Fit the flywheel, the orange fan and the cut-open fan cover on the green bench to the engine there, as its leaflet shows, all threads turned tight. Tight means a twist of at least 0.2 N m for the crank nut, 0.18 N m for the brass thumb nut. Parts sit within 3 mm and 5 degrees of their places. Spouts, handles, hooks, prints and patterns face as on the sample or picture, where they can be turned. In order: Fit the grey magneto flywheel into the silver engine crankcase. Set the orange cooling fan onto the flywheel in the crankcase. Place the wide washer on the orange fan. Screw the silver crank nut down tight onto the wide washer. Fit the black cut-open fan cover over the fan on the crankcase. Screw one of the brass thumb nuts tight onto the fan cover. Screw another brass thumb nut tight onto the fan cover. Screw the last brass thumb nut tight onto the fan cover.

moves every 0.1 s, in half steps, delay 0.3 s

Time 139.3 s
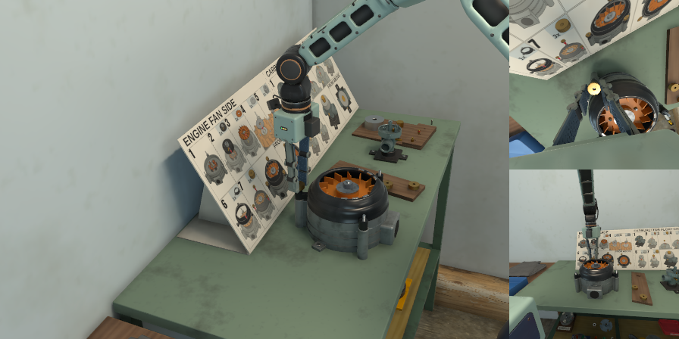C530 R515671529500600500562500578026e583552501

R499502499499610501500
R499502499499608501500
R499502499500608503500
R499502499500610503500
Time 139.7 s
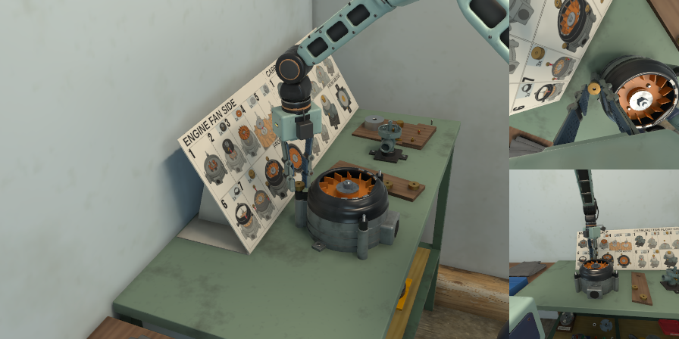C530 R515671529500600500597500525026e580551498

R499502499499608501500
R499502499499608501500
R499502499501608501500
R499502499500610500500
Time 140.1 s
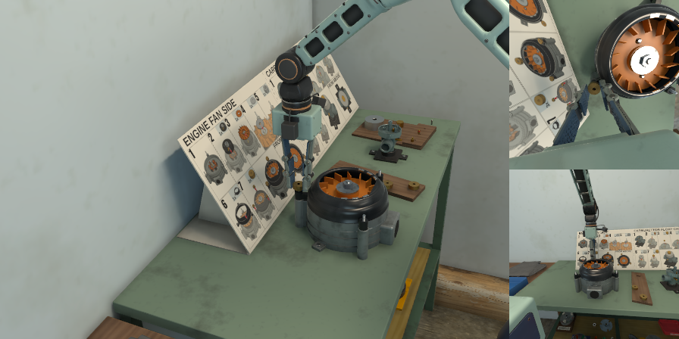C530 R515671529499600500579500438026e575549491

R499502499500610500500
R499502499500608500500
R499502499500610500500
R499502499500608500500
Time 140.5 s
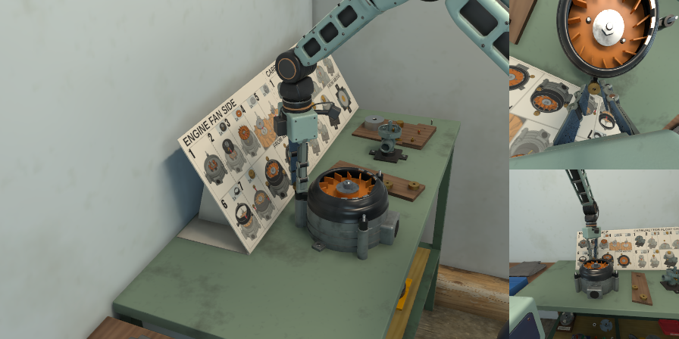C530 R515671529499600500519500402026e572549487

R499502499500608500500e472508468
R499502499500608500500
R499502499500610500500
R499502499499610501500
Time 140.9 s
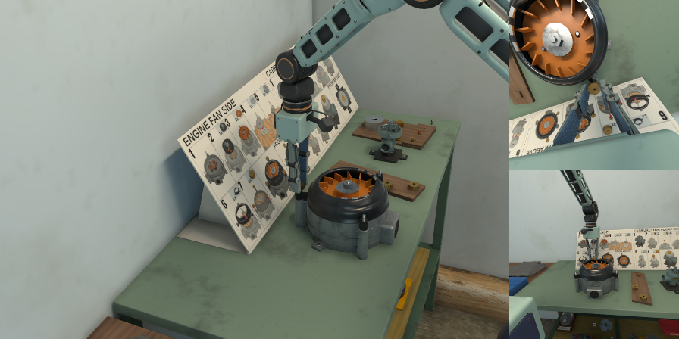C530 R515671529499600500441499419026e567549481

R497502500499610501500
R497502500499610501500
R497502500499608501500
R497502500499608501500
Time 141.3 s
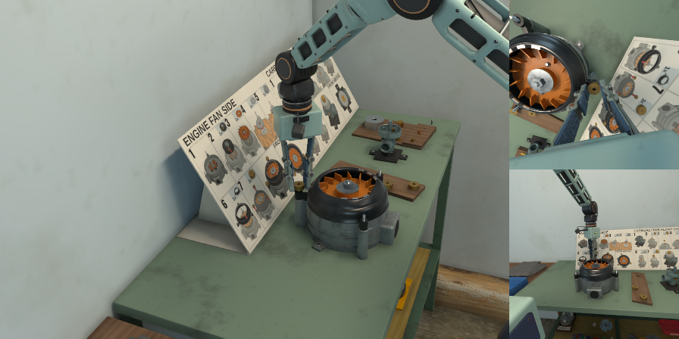C530 R515671529499600501401499489026e562551474

R497502500499608501500
R497502500499610501500
R497502500500610500500
R497502500500610500500e475524471
